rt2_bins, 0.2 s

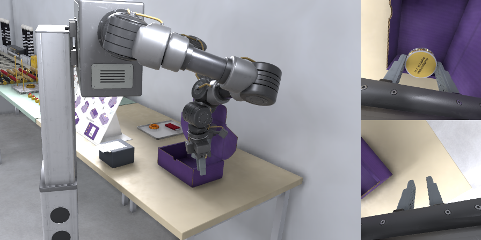R 357 -138 142, 18 4 -98, -6 -100 -5, 24. L 425 51 114, 0 0 -100, 94 35 0, 57. Base. Camera -88 -1226 716, 29 90 -32, 95 -29 6

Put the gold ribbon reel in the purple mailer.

0 128 128 128 128 128 128 200 128 128 103 128 128 128 131 128 128 128
